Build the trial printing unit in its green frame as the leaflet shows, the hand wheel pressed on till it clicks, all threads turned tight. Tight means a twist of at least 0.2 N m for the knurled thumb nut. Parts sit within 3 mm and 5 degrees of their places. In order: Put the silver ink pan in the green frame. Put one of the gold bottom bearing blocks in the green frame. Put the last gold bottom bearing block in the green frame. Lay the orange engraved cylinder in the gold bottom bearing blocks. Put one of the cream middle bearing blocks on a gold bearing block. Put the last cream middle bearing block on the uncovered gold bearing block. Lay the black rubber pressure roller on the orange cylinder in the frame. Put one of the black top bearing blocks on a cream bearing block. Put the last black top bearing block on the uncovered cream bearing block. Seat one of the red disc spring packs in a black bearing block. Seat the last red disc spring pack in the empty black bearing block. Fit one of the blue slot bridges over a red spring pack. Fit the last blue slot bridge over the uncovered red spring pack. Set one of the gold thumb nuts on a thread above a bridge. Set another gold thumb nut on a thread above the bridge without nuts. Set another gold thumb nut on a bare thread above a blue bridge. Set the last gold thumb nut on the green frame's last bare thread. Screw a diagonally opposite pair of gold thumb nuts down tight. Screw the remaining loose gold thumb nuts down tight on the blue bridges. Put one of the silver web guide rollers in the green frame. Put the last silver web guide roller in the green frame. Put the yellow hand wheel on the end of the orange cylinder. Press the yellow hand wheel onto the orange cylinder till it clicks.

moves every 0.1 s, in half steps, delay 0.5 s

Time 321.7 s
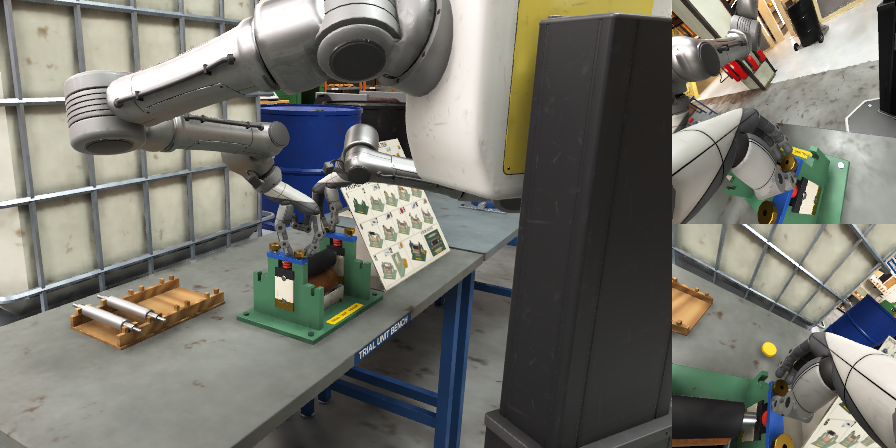C516 R499593581501600500434500575026t515529634i526573636m506571635r489545566e600557542 L486593530499600499407499464026t515471634i526428635m506429635r489454566e422519451

R502494502496388502500 L502498500502386504500
R500496498496384502500 L502500500502384504500
R500498496496386500500i500498500m501498500 L502502498502386502500t500498500i500501500m500501500
R500496494496420500500t501503501i500494500m501494500 L504502496500420502500i500504500m500504500e587552545
R500494494498464500500 Lt500499500i500505500
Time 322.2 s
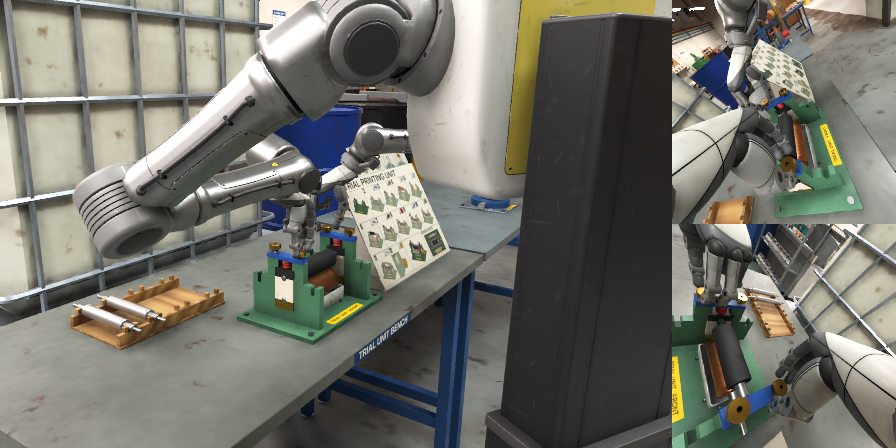C516 R499593581502600502402502482027t515529634i526573636m506572636r489544571e607536559 L486592530501600499483499401026t515471634i525428635m507428635r489456571e434549430

Rt501504501i500494500m500495500 L502498498i500505500m500505500
Ri499498499m500498499 L502498498500498504500t501493498i500502499m500502499
Rt501512496i498493497m499494497r500500499 Lt502477493i499509497m499509496r500500497
R504498498500506498500t502522492i498488496m499489495r500500497 L502498498500506502500t503470489i498513495m499512494
R504498498500544498500t502523492i498487496m499489495 L502498500500544500500t503472490r500500497
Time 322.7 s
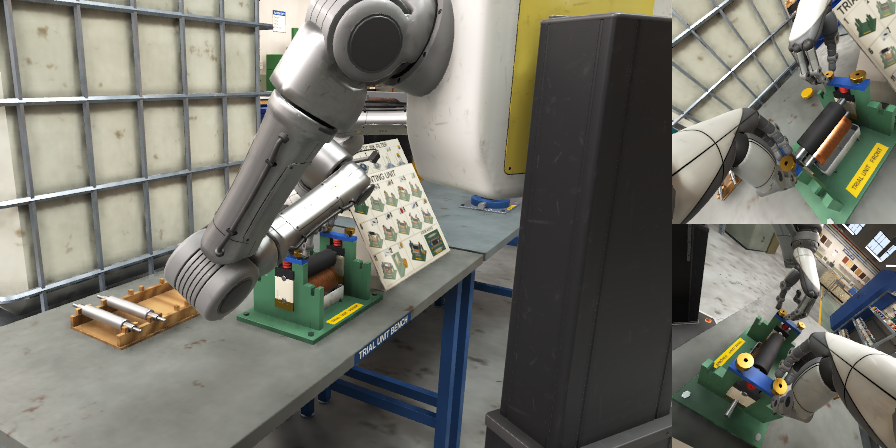C516 R499593581499600500448500414023t515530634i526570636m507569636r489544571e582524559 L486593530502600501563500422023t515469635i525430635m507430635r489456571e462573436

R504498500500588500500t502523492i498487496m499488495r500500497 L502498500500588500500t503470488i497514495m499513494r500500497
R506498500502614502500t502524491r500500497 L502496500500614500500t503467486i497515495m499514494r500500497e375408460
R504498498500618502500t502523492m500490496r500500497e610566492 L502496500500618500500t503466485i498515494r500500497
R502498498500616504500t501522492r500500497e579582469 L500498500500616498500t503468486r500499497
R502496498500614504500t501521492r500501497 L500496500500614496500t503469487i498514494m501512494r500499497
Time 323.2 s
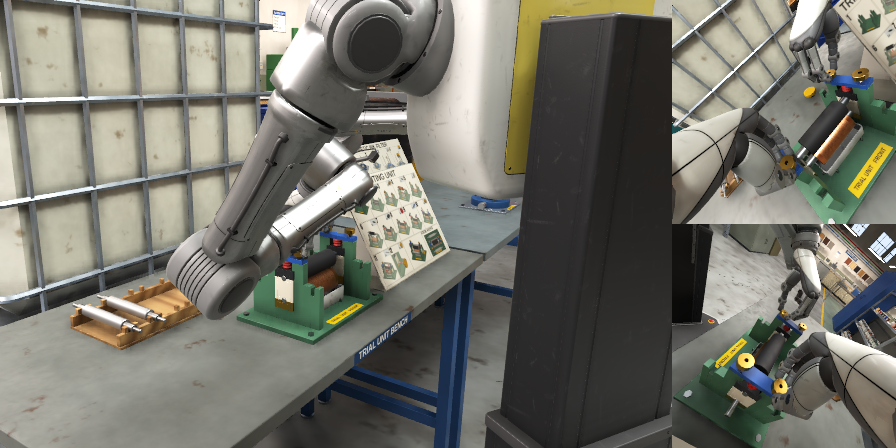C516 R499593581500600500446500416017t516533634i526568635m507566635r489544569e580523559 L486593530500600500560501420017t516466634i526433635m507433634r489456569e462573436

R502496496502614504500t501521493i498489497r500501497 L502496500500614496500t502471488i497513496m501511495r500499497
R500498498504616504500t501520494m499490496r500501497 L502496500500616498500t502472489i497512496r500499497e441374576
R500498496504618502500t501519494i498490497m499493497 L502496500500616498500t501473490i498512496m500510496
R502498498502620500500t501519494i498492497r500501498 L502496500498618496500t501474490r500499498
R502498498502598500500t501517495i498494498m500494498 L506496498498598496500t501475490i499515495m500508496r500499499
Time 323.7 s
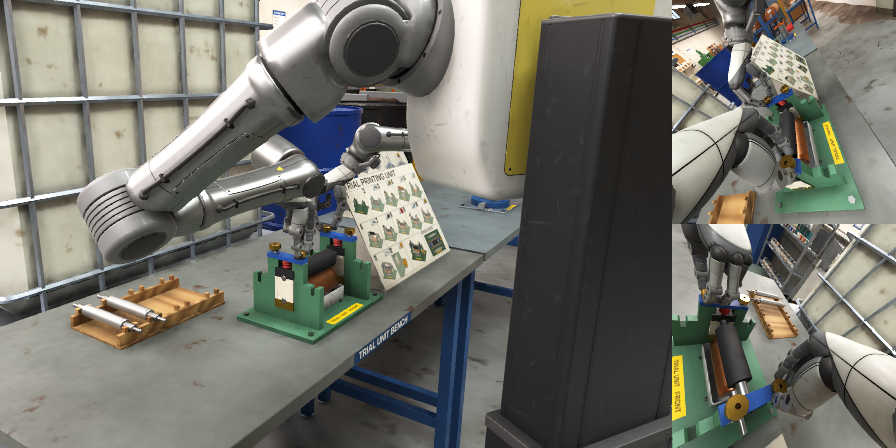C516 R499593581502600500400502498017t516533634i526567635m507566635r489544565e606537559 L486593529498600500468499405016t516466634i526434634m505434634r489456564e435551430

R498496494504554500500t501516495m500497499r500501499 L508494496498554496500t500479492i498514495m501505498
Rt501517495 L508494492498518498500t500476491i498516495
R502496496502504500500t501517495 Lt500477491
Rt501519494 Lt500476491i498515495
Rt501520494i498493498m500495498 Lt500476491
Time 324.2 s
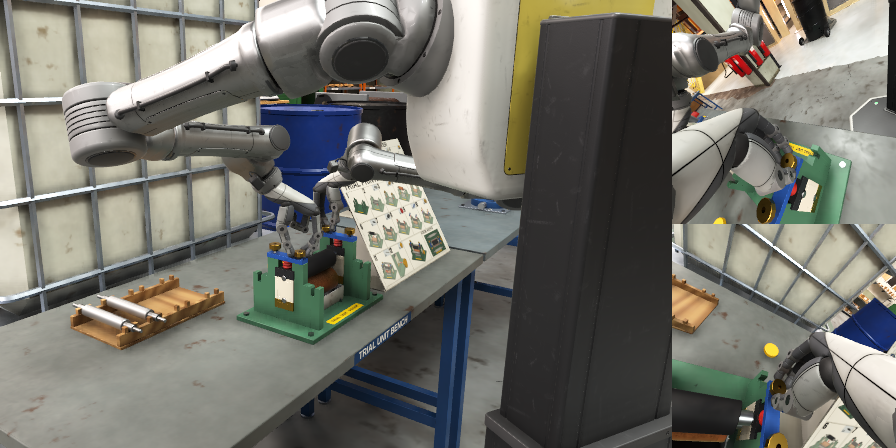C516 R499593581500600498445501583017t515532634i526566635m506563634r489546561e602556543 L485593530499600501403499477016t516465634i525431635m505436633r489454561e423523449

Rt501520494 L502498496500500500500t500477491
Rt501520494 Lt500477491
Rt500520494 L504496496t499477492
Rt500519494i498492497m500494497 Lt499477492
Rt500519494 L502498498500500500500t499477492m500503499
Rt500519494 Lt499477492
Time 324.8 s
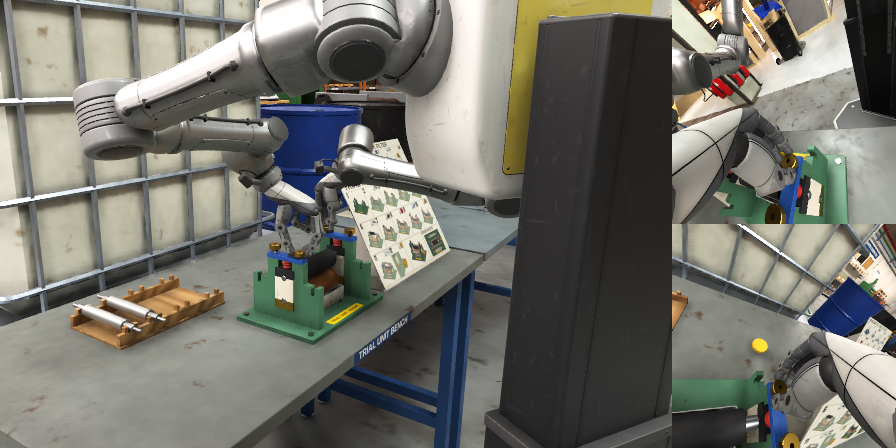C516 R499593581500600500458500591017t515531634i526566635m506565635r489546560e596559539 L486593531500600501400500491015t516465634i525431635m506437634r489454560e424521454

Rt500519494m500494498 Lt499477492
Rt500519494 Lt499477491
Rt500519494 L502498498t499477491
Rt500519494 Lt498477491
Rt500519494 Lt498478492
Rt500519494 Lt498478492
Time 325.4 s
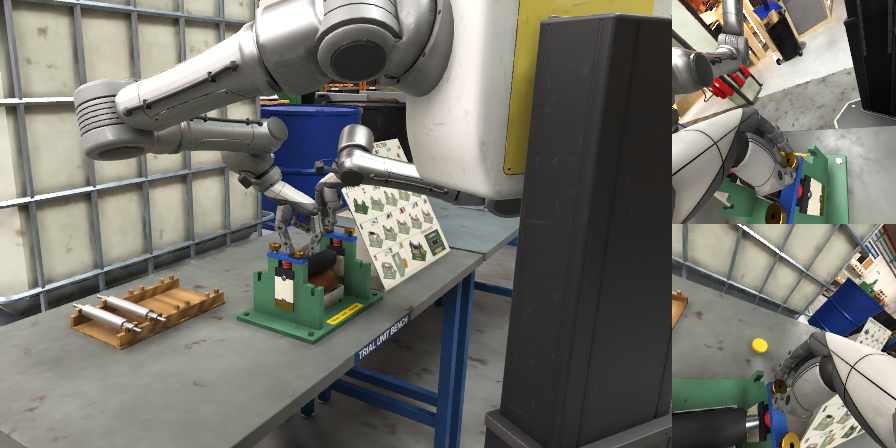C516 R499593581500600500458500591017t516532634i526566635m506565635r489546560e596559539 L486593531501600501400501491015t516465634i526431635m506437634r489454560e424521455

Rt499516495i499493498m500495498 Lt498481493i498514495m500502499
Rt500507498i499497499m500498499 Lt499492498i499506499m500501500
Rt500499500i500501500m500501500 Lt500501500i500499500m500499500
hold
Ri500501500m500501500 Li500499500m500499500
Rt500500499i500501500m500501500 Lt500500499m500499500
Rt500498500i500502500m500502500 Lt500502500i500498500m500497500
Rt500497500i500503500m500504500 Lt500502500i500497500m500496500
Lt500502500
Rt500499500i500502500m500503500r500499503 Li500499500m500497500r500501502
R502498498500498500500t500501500m500502500r500498506 L504498500500498500500t500502501i500502500m500497501r500501505
R502496500500472500500t500502500r500497507 L504496496498472502500r500501506
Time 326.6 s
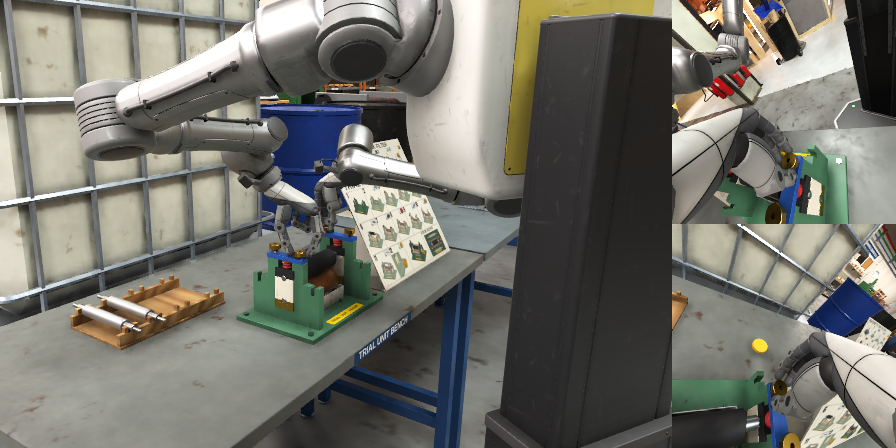C516 R499593581500600500458500591022t515529634i526568635m506567635r489546560e596559539 L485593531501600501400501491019t516467633i526428636m506435634r489454560e424521455

R502494500500438500500r500498507 L506492492498438502500r500501506
R506494500500416500500r500499505 L504492490500416502500m501499501r500501505
R506494498500408502500e554448558 L506494494502410500500r500502505
R504498500500408502500 L506498496502410498500e514570428
R504500502498412502500t500502500i500499500m500499500r500500501 L504502500504412498500t500498500i500502500m500501500
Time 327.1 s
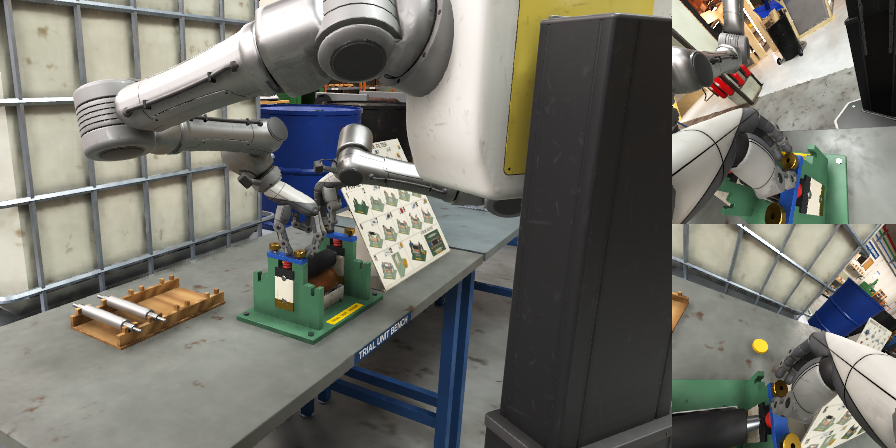C516 R499593581500600500456500590028t515528634i526571635m506572635r489545564e596559539 L486593531501600501401501489026t515470634i526427636m506430634r489455563e424521455

R504500502498438502500t501505500i500495500m500496500 L502504500504436500500t501495500i500506500m500505500
Rt501505500m500495500 Lt501494500m500506500
Rt500501500i499495500m500495500 Lt500499500i500506500m500506500
Ri499499500m500495500 Li500502499
Rm500495500 Lt502484495i499508497m499506497r500500499
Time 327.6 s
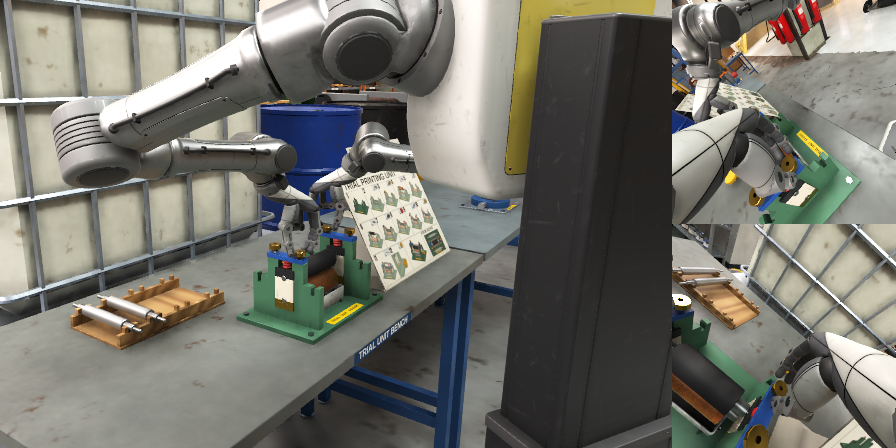C516 R499593581501600501407500536027t515529634i526571635m506572635r489543570e607549551 L486592530500600499433499425027t515471634i526428636m507428636r489457571e423528439

Rt501515496i499493498m500495498r500501499 Lt504467487i497515494m499513493r500500497
Rt503529490i498486495m500490494r500500497 L502498498500498500500t506454477i496522491m499520489
R502498498500502500500t504534487i498483494m500487493 L502498498500502500500t506456478r500500497
R502498498500528500500t503532487r500500497 L504498498500528500500t506457479i496522491r500500497
R502498498500562500500t504536485i497481493m499486493r500500497 L506498498500562500500t506457479r500500497
R500498496500584500500t505540482i496480492m498484492r500500497 L504498498500584500500t506457478r500500497
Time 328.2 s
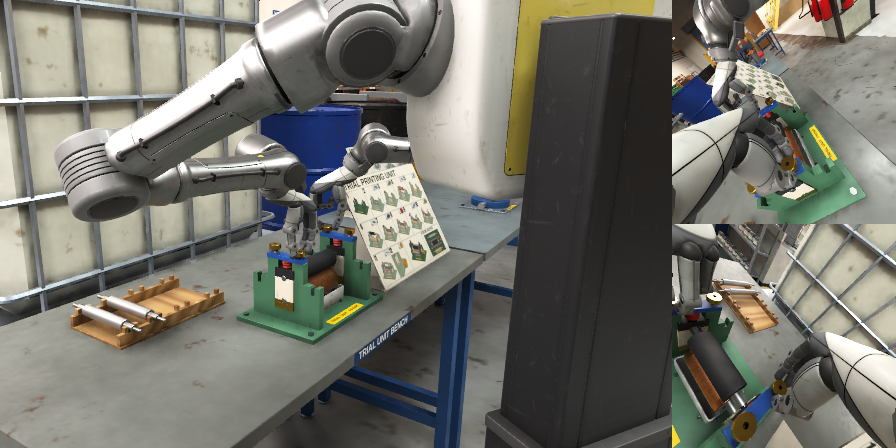C516 R499593581500600500402500518021t515530635i525568636m506566636r489543571e609543555 L486593530500600501450500414019t515469635i526433635m507434636r489457571e427538434

R500498498502590500500t506543479i495479491m498481490r500500497 L502498498498590500500t506457478m496519490r500499497e483420582
R502498498502592500500t506543478r500501497 L502498498498592500500t506457478r500499497
R500498498502590500500t506543478m500483491r500501497 L506498496498590500500t506457479r500499497
R500496500502564500500t505542479r500501497 L506494496500564498500t506458479i495524490m500515492r500499498
R500496500502532500500t505542479i495479491r500501498 L508494496498530498500t505459480i494524490r500499498
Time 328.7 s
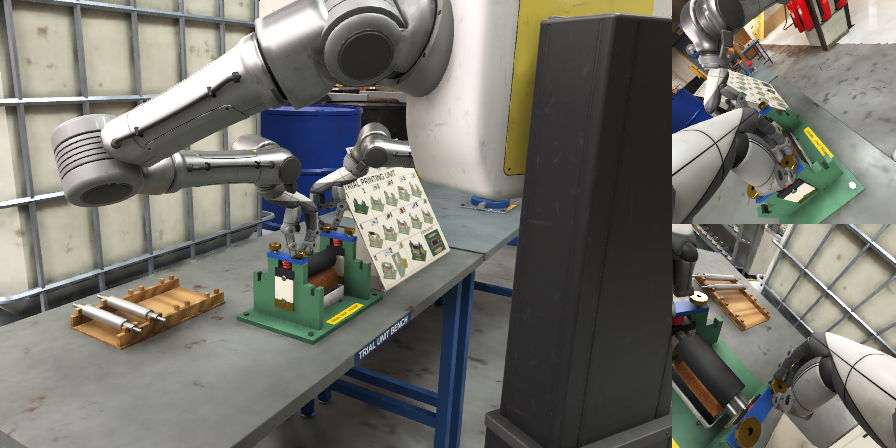C516 R499593581500600500407500537016t516533634i527566635m507565635r489543567e609547552 L486593530499600501434500425016t516467634i527435635m509434635r489457566e424531437

Rt505543478r500501498 L508494496498508500500t505459479r500498499
Rt505543478i495482492m503483491r500502499 Lt505460479i492524489
R506498498500500500500t505543478 Lt505460479i495526488r500499499
Rt505542479i494482492 Lt505460479m503515492
R504498500t504541479i495479491 Lt504460479
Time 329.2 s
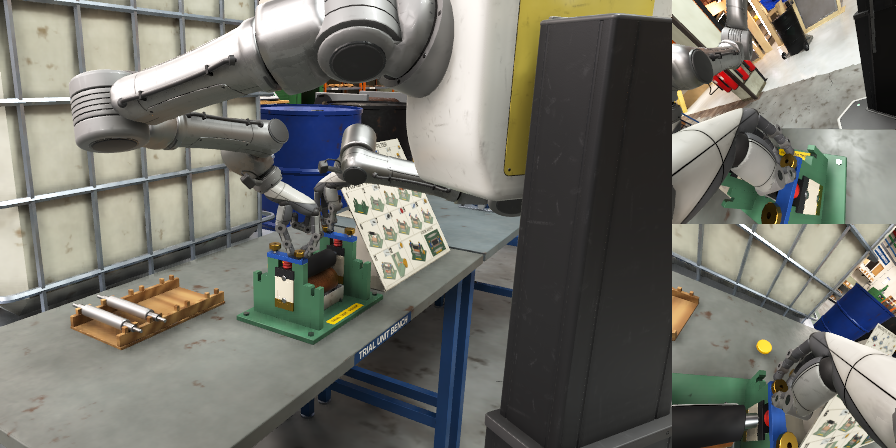C516 R499593581500600499454501589014t516533634i527564635m503563634r489544562e597559540 L485593530500600501401500488013t516465634i528433636m504438633r489456562e423518454

Rt504541480m500480490 Lt504460480i494526489
Rt504540481i496480492m500481491 Lt504460480
Rt501520493i498490497m500491496 Lt504460479m500514492
Rt500500499i500501500m501500500 Lt504460479i495528488
Rt500499500m500501500 Lt504459479m500513493
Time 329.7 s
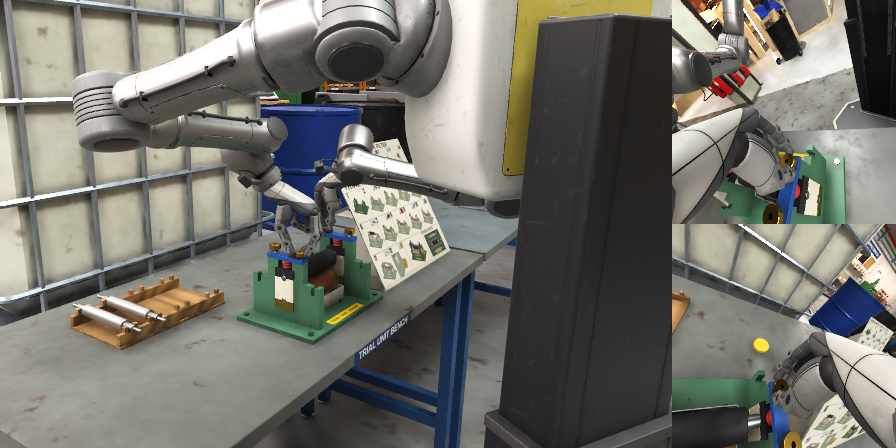C516 R499593580500600499457501590015t516534634i526565635m505566635r489547561e596560539 L485593530500600500400500490013t516464633i527432636m503437634r489454560e423518455

Ri499501500 Lt504459480
Rt500501500i499500500m500501500 Lt504459479
Rt500501500i500501500m500502500 Lt503459479
Rt500497499i500505499m500506500r500499501 Lt503459479
Ri499506499m501506500r500498505 Lt502460479
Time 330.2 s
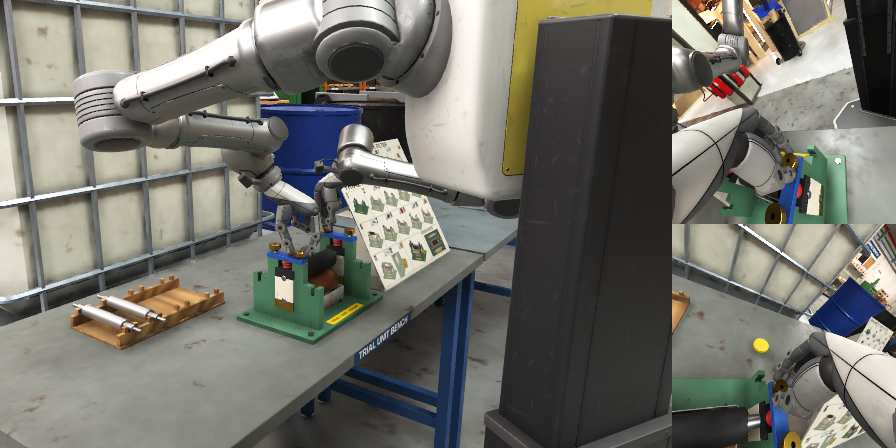C516 R499593581500600499457501590016t516533634i527565635m505566635r489547561e596560539 L486593531500600501400500491014t516465634i524431636m506438634r489454560e424518456

Rt500498500i499505500r500499506 Lt502460480m500512494
Rt500500501i499501501m501501501r500499506 Lt502460480
R502494496502478500500r500499506 Lt501459480m500511494
R502492498502444500500 Lt501459480i503529488
R504492500502420500500t500501500r500499503 Lt500460480
R504492500500410502500 Lt500460480
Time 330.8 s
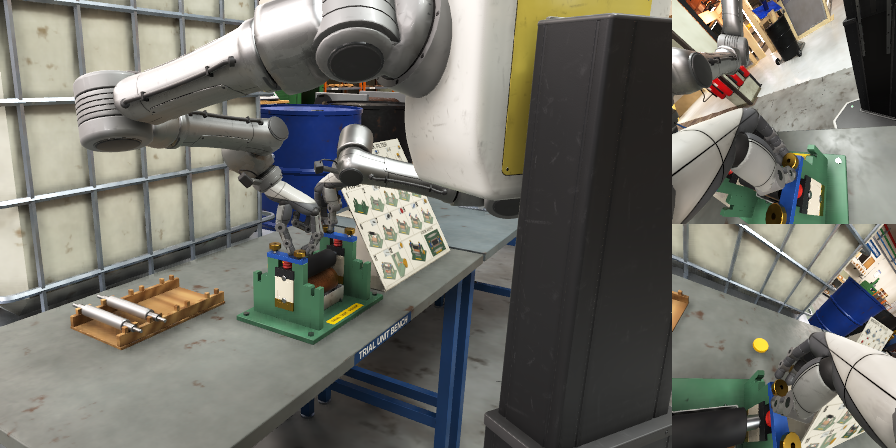C516 R499593581500600499457501590026t515529633i526571635m506572635r489545562e596560539 L486593531500600501400500491014t516465634i518431636m506439634r489454560e424518456

R504496498498410502500 Lt505459479i498525490m499513492
R504496498498410502500t500501500i500499500m500499500 Lt505459479
R504496498498432502500i500495500m500496500e512438546 Lt505460480
R504494498498466504500i500494500m500494500 Lt505460480i494523491m500511493
Ri500494500m500494500 Lt505461481
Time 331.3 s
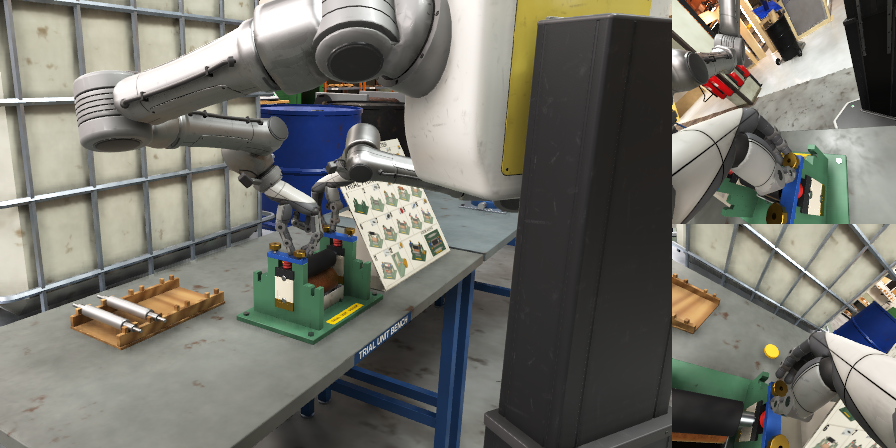C516 R499593581501600501431500572028t515528634i525572636m506573636r489544570e603556544 L486593531500600501400500491013t516465634i524431636m507440633r489454560e424518456

Ri500494500m500494500 Lt505461481
Ri500499500m500494500 Lt505462481
Rt500502500i500496499m500499500 Lt505462482
Rt502519495i498489496m500492496r500500499 Lt505462482
Rt504535486i497481492m499485491r500500497 Lt506462482
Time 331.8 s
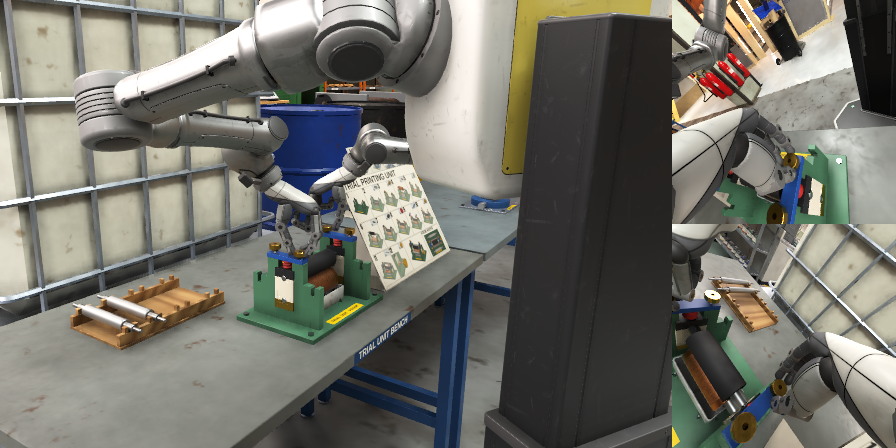C516 R499593582500600501402500518024t515529634i525568636m506569636r489543571e609543555 L486593531500600501400500491012t516465634i529432636m506441633r489454560e424518456

Rt506544479i495476489m499480488 Lt506462482m500510494
Rt504535486i496480492m499484492r500500497 Lt506462482
R502496496502522500500t503529489i497481493m500487494r500500497 Lt506462482
R502496498502556500500t503533486i500479492m501485493r500500497 Lt505463482i494522492
R502496496500580500500t504538483i497478491m500484491r500500497 Lt505463482
R502496496500590500500t505541480i495476490m499482490r500501497 Lt505463482
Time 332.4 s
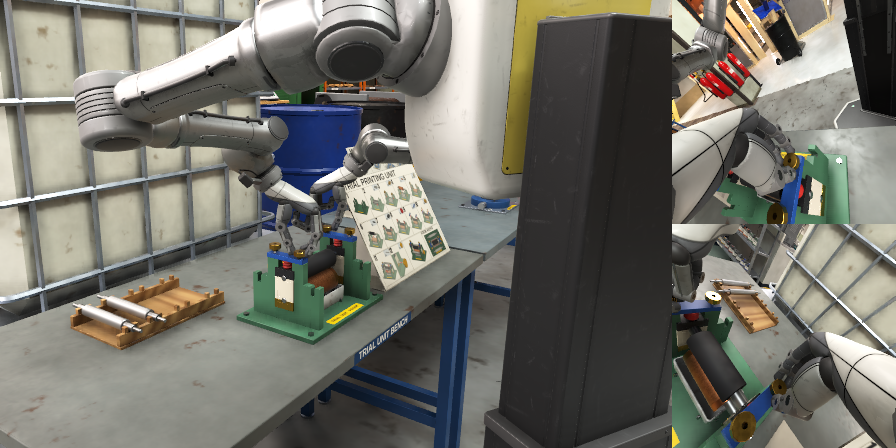C516 R499593582500600500402500518017t515532634i526566636m507563635r489543570e610544555 L486593531500600501400500491012t516465634i529432636m506441633r489454560e424518456

R500496494502592500500t504541480r500501497 Lt505463482
R498496490502592500500t504541480i496474489m500490495r500501497 Lt505463483
R492494488502570500500t505539480i500475489m501499500r500501498e435522462 Lt505463483i494521492
R486494488502534500500t505537481 Lt504463483
Rt504535482i504479491r500502499 Lt504463483m499509494
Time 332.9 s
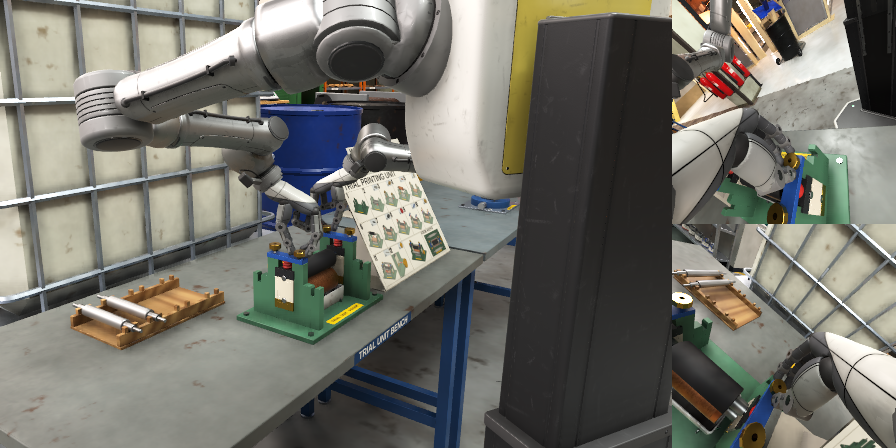C516 R499593582500600499412500548015t516532634i527565636m507562634r489543565e608551550 L486593531500600501400500491012t516465634i528432636m506441633r489454560e424518456

Rt504533483 L506496488t504463483
Rt503530485i495479491m500496499 Lt504463483i496520492m500508495
R485490483t501520491i495481493m500496500 Lt505463483
R498490494t501517492i498484494m500498500 Lt504463484m500508495
R502492498t500514494i502486495m500500501 Lt502482494i499510497m499504498
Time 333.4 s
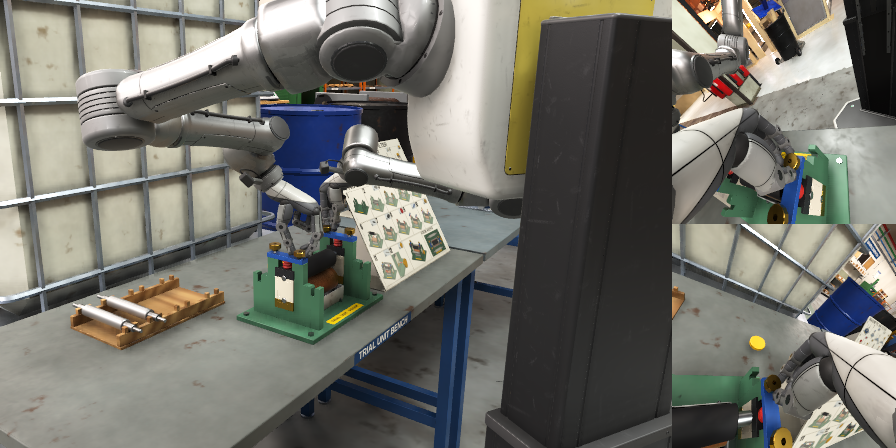C516 R503594583500600500458500591000t517539632i524563635m505547627r489545561e598560539 L486593531500600501400500491012t516466634i527432636m506442633r489454560e424518456

R502494498t500511496i501486495m500500501 Lt500501500i500501500m499500500
Rt499503500i498489497m500502503 Li500501500
Rt498500501i498491497m501503503 Lt500501500i499500500m501500500
Rt498497502i497492498m501504503 Lt500500499m501500499
Rt498496502i498493498m501504503 Lt500500499i500498499m500499499
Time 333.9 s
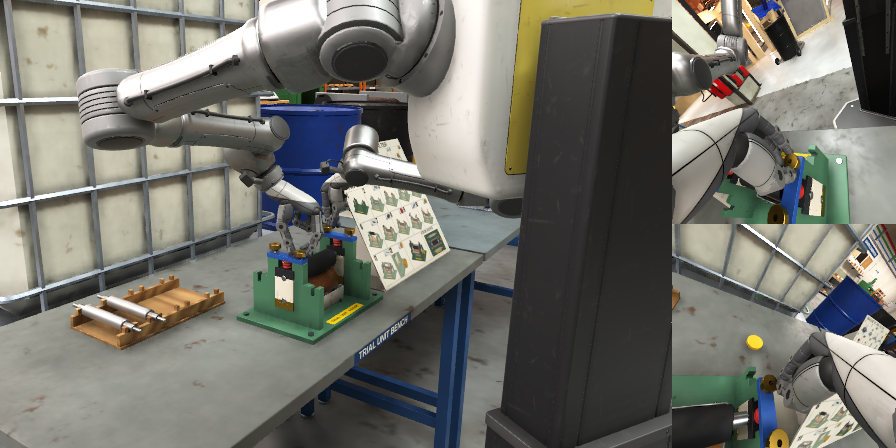C516 R503593584500600500458500591000t519551629i522558635m506546628r489547560e599559540 L486593531500600501400500492013t516466634i526432636m506442632r489454560e424518456

Rt498494503i499494498m500505503 Lt499504499i500495499m500494499r500501501
Rt498493503i500495499m500505503r500499501 Lt499507500i500492499m501486501r500502505
Rt498492503i499496499m500506503r500499503 Li500495500m501484502r500501507
Rt498491503m501506503r500498504 Lt500502500i500499500m502488502r500500507
R498492494i499496498r500499504 L500492500t500499500m501497501r500501506
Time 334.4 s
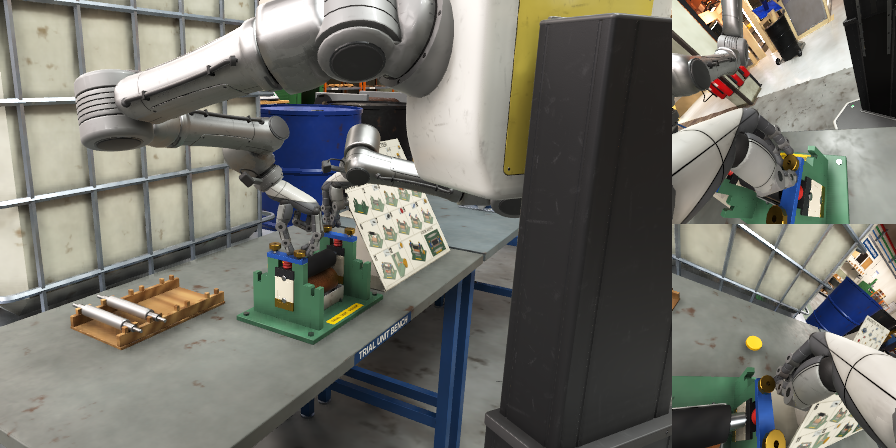C516 R503593585500600500458500591000t519552630i526558636m506548631r489547560e599559540 L486593531500600501400500491018t515469634i526431637m505440633r489454560e424518456

R498480494t498491502r500499504 L500482500r500501504
R498468494t498491503i500497499m501507503 L500470498r500501503
R498462494t498488502i499502499m501512503r500499504 L502462496
R502470496t497486503i500510500m501517503r500499504 L502468498
R502484500t498489501i500513500m500514501r500499504 L502484500
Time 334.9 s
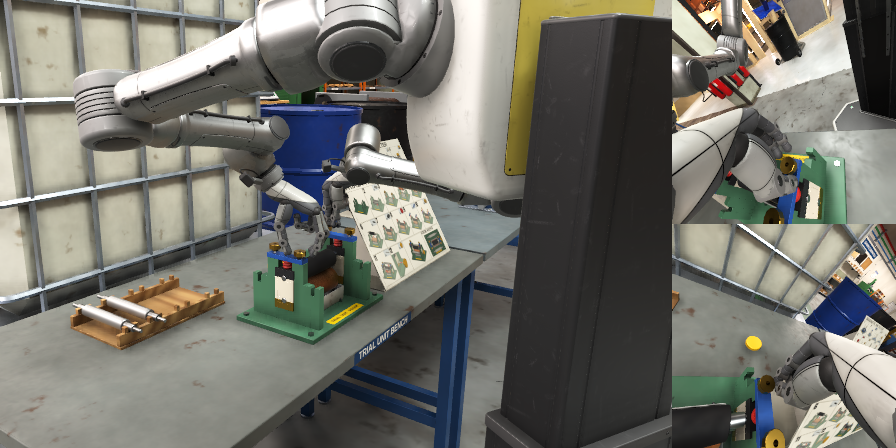C516 R504593584500600500458500591000t519550631i526558637m506550632r489545563e599559540 L486593530500600500400500491035t514475634i526424636m506424634r489455566e424518455

Ri500509500
hold
R504498498
hold
hold
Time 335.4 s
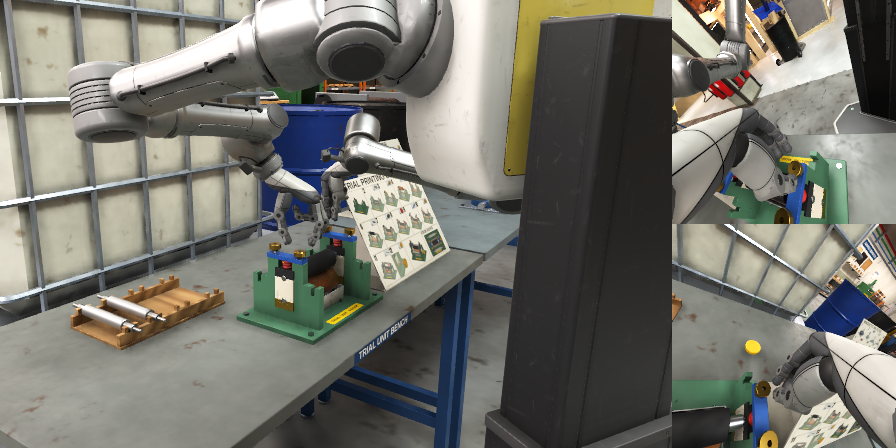C516 R503586584500600500458500591006t517539634i526560636m507561635r489544569e598558541 L486586530500600501400500491033t515474634i526425635m507425635r489456571e422515455

L506496498
hold
hold
hold
R502496498500490500500t500497500i500502500m500502500 L502496498500488500500i500499500
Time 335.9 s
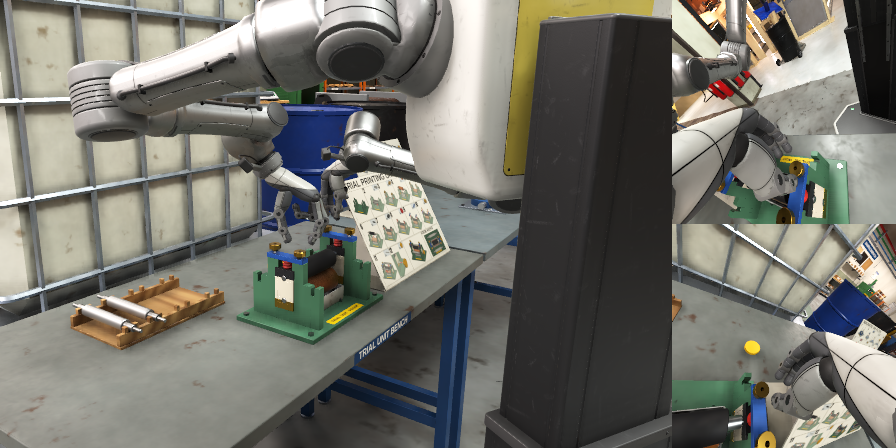C516 R503586584500600500457500591019t516533634i526569636m507569635r489543571e598558542 L486586530500600500400500491033t515474634i526425635m507425635r489456571e422515455

R502494498500474500500t499494500i500506500m500506500 L500494500500474500500
R506490496500450500500t499493500i500506500m500507500e541476531 L498490500500454502500
R508486492500430500500e557466544 L494488502500436502500
R512484490500414502500i500502500e562454550 L492486506502424500500
R514484486498404502500 L488488508502418500500
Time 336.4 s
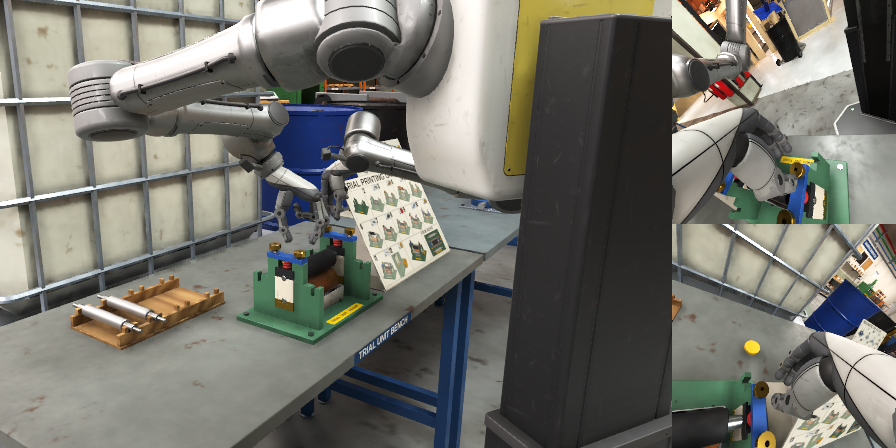C516 R503586584500600500457500591020t516533634i526569636m507569635r489543571e598558542 L486586530500600500400500491033t515474634i526425635m507425635r489456571e422515455

R517486485498400502500 L484488511502412500500
R517488483498400502500 L480492513502408500500
R519492483498402502500 L477494515504406500500
R521492481498402500500 L473498515504402502500
R521494479498402500500e465448527 L473500517502400502500
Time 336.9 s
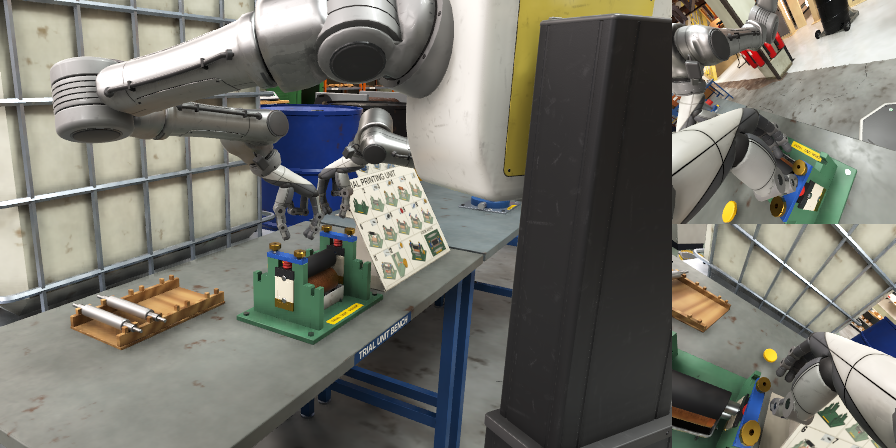C516 R504584583501600501421500561033t515526634i526575636m507576635r489543571e609551549 L485584531499600499414499450033t515474634i526424635m507425635r489456571e420515446

R519496479496402500500e445462516 L475504515502398502500
R517498479496400500500 L477506515502398502500
R517500481498400500500 L482510511500400502500
R515504482498400498500 L486514508500410504500
R513508484498400498500 L492518504500422504500
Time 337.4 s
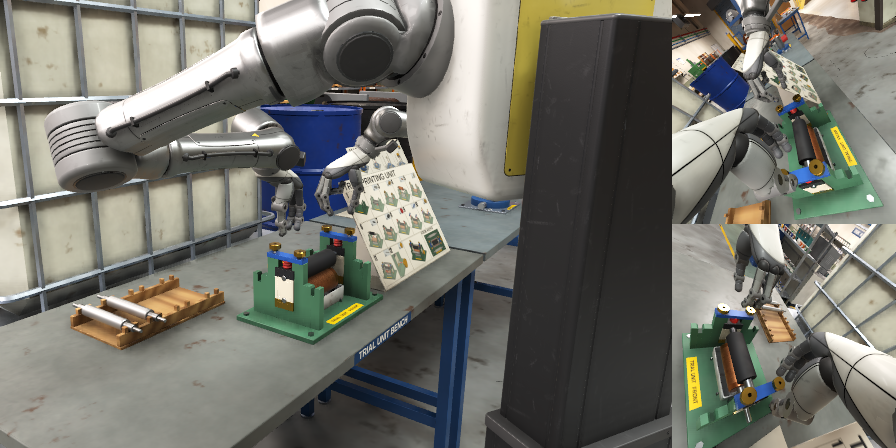C516 R508583578500600502402501478034t515526634i526576636m507576635r489543571e616534561 L479582535500600499477499403033t515474634i526424635m507425635r489456571e424531436

R508510486500410498500 L496524502500444504500
R506514488500424498500 L500528500498466504500
R504520492500446496500 L502528498
R504524496500466496500 L502526498500496502500
R504526496502484498500 L502520498
